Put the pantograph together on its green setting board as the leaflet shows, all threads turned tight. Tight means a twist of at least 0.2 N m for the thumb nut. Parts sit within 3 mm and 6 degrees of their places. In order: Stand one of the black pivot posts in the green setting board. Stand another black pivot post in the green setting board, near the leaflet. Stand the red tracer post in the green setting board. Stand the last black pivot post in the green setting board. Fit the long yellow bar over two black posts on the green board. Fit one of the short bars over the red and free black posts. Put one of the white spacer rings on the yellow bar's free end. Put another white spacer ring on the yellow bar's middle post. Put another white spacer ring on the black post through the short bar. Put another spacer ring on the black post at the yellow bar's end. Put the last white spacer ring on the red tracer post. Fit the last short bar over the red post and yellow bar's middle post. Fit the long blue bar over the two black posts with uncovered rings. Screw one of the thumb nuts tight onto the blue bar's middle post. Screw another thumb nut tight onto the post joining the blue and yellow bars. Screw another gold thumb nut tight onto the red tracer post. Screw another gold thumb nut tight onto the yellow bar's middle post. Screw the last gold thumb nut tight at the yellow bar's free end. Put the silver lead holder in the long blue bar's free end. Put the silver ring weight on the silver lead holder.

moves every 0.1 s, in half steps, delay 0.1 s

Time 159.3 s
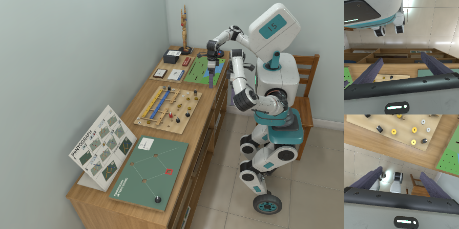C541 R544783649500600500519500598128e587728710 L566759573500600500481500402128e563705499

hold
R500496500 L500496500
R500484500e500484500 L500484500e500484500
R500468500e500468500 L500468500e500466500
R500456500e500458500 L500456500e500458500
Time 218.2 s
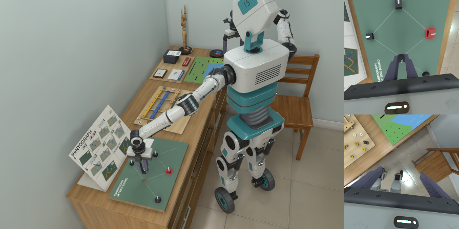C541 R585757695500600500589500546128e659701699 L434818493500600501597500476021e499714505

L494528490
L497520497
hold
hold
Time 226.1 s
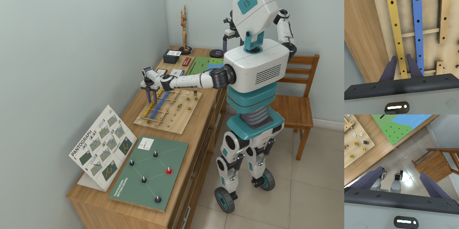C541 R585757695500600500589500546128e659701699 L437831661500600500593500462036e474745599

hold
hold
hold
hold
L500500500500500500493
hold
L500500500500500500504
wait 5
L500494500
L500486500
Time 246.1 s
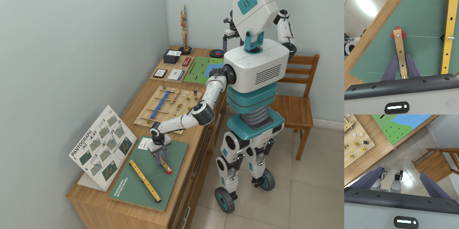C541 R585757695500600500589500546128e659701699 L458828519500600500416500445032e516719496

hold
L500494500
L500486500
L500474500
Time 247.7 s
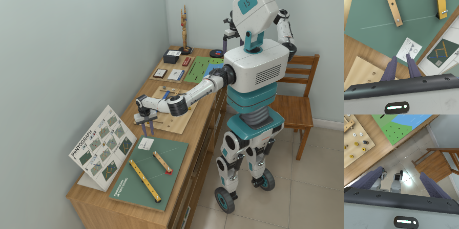C541 R585757695500600500589500546128e659701699 L437815566501600500406501465032e488720514

L445500618501516502500
L447500617501516502500
L448500615501516502500
L452500607501514502500
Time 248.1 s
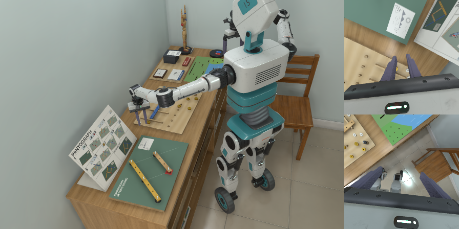C541 R585757695500600500589500546128e659701699 L425815592501600500403501477032e472724535

L460502591501512502500
L469506567501510502500
L480512541501506502500
L487514521e495500530
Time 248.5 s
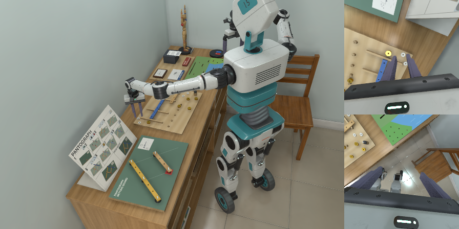C541 R585757695500600500589500546128e659701699 L417816611501600500401501486032e466728559

L494512507
L499508503
hold
L499502498
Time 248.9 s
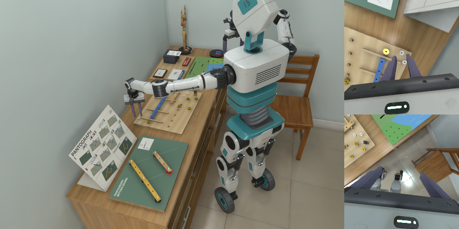C541 R585757695500600500589500546128e659701699 L416818612501600500401501486032e465727561

hold
hold
L500514500
L500532500
L499546498498502501500
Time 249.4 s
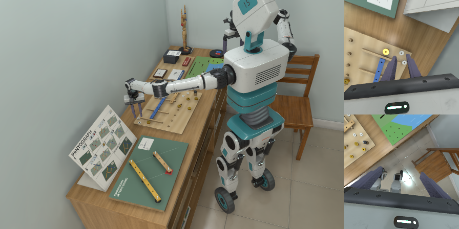C541 R585757695500600500589500546128e659701699 L416819612500600500401500486032e465728561

L499552498
L500546500501500502500
L500536500
L500524500
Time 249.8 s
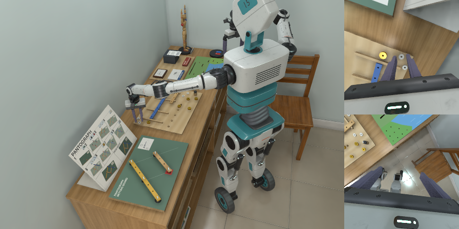C541 R585757695500600500589500546128e659701699 L416831612500600500401500486032e466733565

L500512500
hold
hold
L500500500500500500482
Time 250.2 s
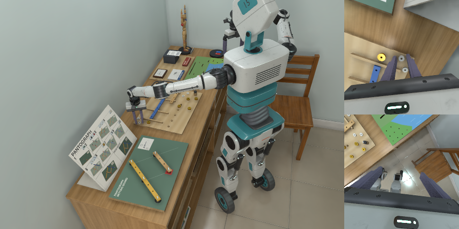C541 R585757695500600500589500546128e659701699 L416833612499600500401499486032e466733566

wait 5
L500500500500500500494
hold
hold
L500490500
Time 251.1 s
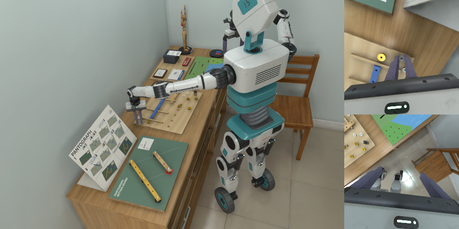C541 R585757695500600500589500546128e659701699 L416833612500600500401500486018e466733566

L499478498
L501460493
L505446481499502498500
L511440459499506498500
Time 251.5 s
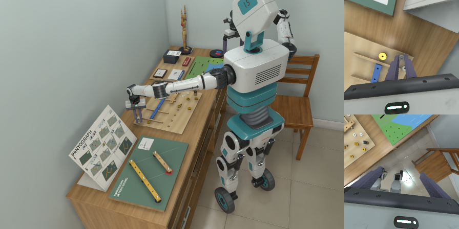C541 R585757695500600500589500546128e659701699 L416828611499600500401499486018e465731563

L517442437500510500500
L522454413500512500500
L529468393499514498500
L531484383501514497500
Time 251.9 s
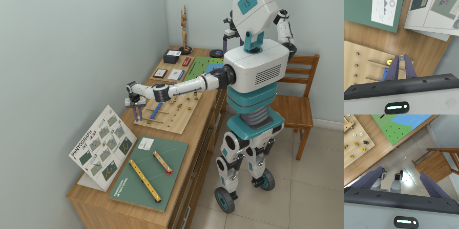C541 R585757695500600500589500546128e659701699 L420815595499600500400499495018e471724539

L530496381501516497500
L530500381499516498500e551486416
L532500380499516498500e557490420
L532500380499516498500e559488430
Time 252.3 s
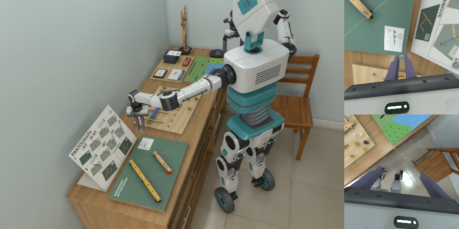C541 R585757695500600500589500546128e659701699 L426814571499600500400499505018e479721524

L530502379499516498500e559490439
L530502379499516498500e563490443
L530500381500516500500e562488450
L532500380498516501500e563494454
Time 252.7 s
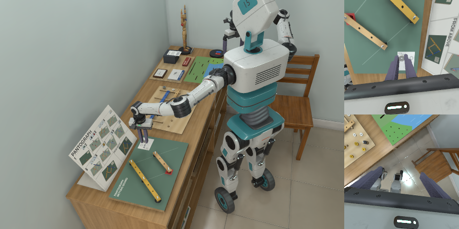C541 R585757695500600500589500546128e659701699 L433814545500600501402500518018e493719509

L530500381497516499500
L530502379499516498500
L530500379500516500500e557502472
L530498381498516501500e555510475
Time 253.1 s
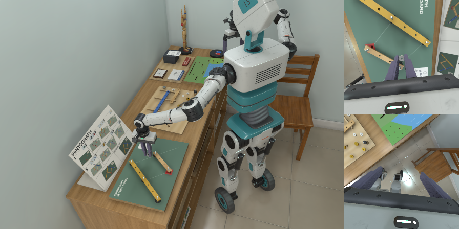C541 R585757695500600500589500546128e659701699 L441814514501600500405501531018e510718499

L530498381498516501500
L530500379500516500500
L530502379500516500500
L531502383498516501500e520520492
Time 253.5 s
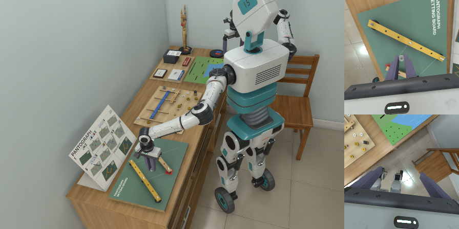C541 R585757695500600500589500546128e659701699 L446814491500600500409500541018e516719496

L528500391498516501500e511524495
L523504406497512499500
L517510428497510499500
L511518454
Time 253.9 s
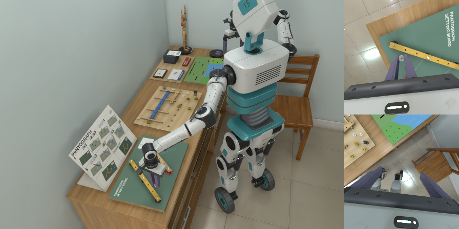C541 R585757695500600500589500546128e659702699 L453815465500600500414500551018e518725495

L505522476498504501500
L501518491
L499512498
hold
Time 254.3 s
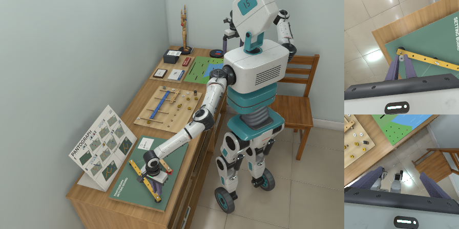C541 R585757695500600500589500546128e659702699 L454819460500600499416500554018e517728496

hold
hold
L501502497
L498504494
L495506493
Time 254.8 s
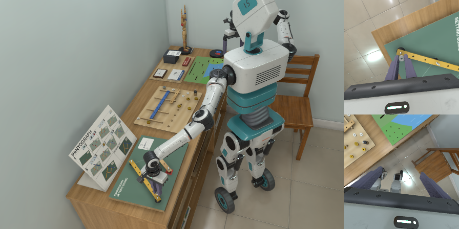C541 R585757695500600500589500546128e659702699 L454820460500600499416500554018e516729496

L496506491
L496506491
L495506493
L498508494500500500500
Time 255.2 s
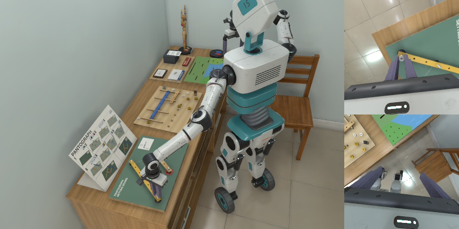C541 R585757695500600500589500546128e659702699 L453821458500600500416500554018e513731497

L498508496
L499508498
L500508500
L500508500
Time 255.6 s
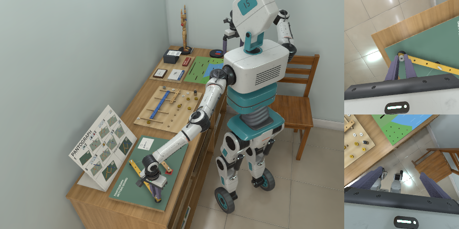C541 R585757695500600500589500546128e659702699 L453823457500600500416500554018e512733498

L500508500
L500500500
hold
hold
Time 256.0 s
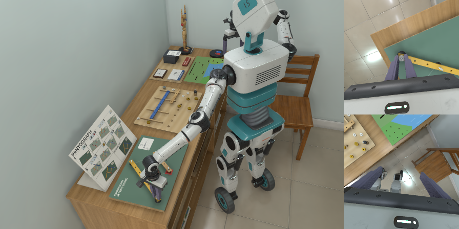C541 R585757695500600500589500546128e659702699 L453823458500600500416500554018e512733498

hold
hold
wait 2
L499502498502500499500
hold
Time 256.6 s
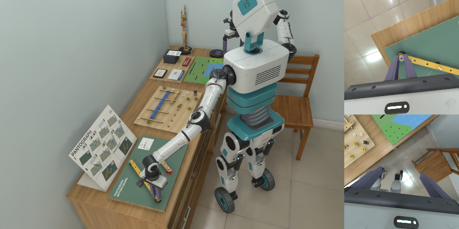C541 R585757695500600500589500546128e659702699 L453823458500600500416500554018e512733498

L499504498
hold
hold
hold
L499506498
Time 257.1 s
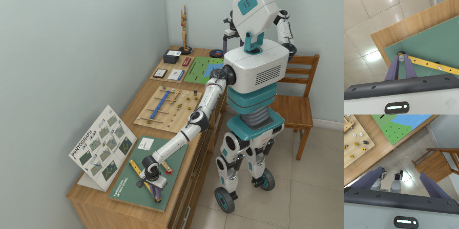C541 R585757695500600500589500546128e659702699 L453823458500600501416500554018e511733498

L499504498
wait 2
L500502500
L502504499
L502504499
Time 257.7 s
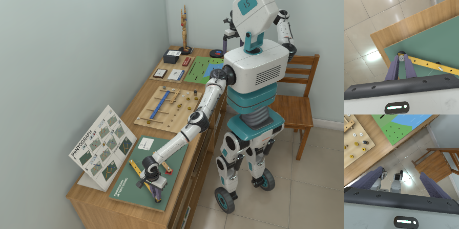C541 R585757695500600500589500546128e659702699 L453824458500600501416500554018e511734498

L500504500
L500504500
L500504500
L500504500
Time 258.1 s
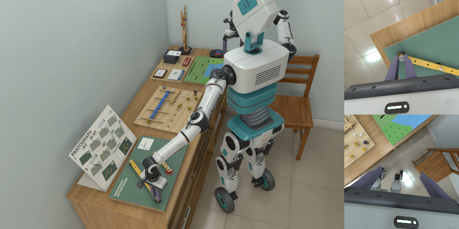C541 R585757695500600500589500546128e659702699 L453825458500600500416500554018e511734499

L500504500
L500504500
hold
L500504500
